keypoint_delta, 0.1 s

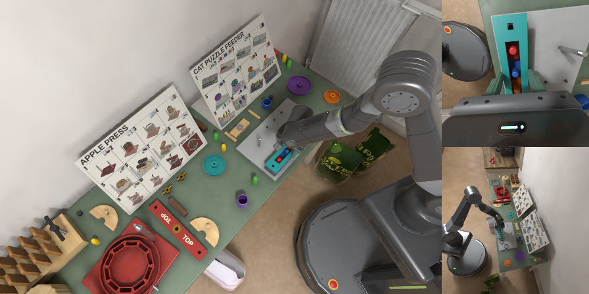R 232 1007 496, 0 100 0, -73 0 69, 53. Base. Camera 1068, -3 89 45, 100 3 0

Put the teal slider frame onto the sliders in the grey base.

R500503500493500507507500494
